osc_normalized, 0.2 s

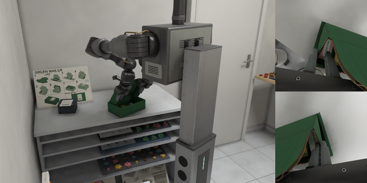R 466 -112 134, 51 0 -86, -8 -100 -5, 2. L 466 85 134, 51 -1 -86, 7 -100 5, 19. Base. Camera -750 969 728, 71 -62 -34, -66 -75 -1

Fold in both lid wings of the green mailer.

[0.000, 0.000, 0.000, 0.000, 0.000, 0.000, 1.00, 0.002, 0.004, -0.004, 0.000, 0.000, 0.000, 0.64, 0.000, 0.000, 0.000]
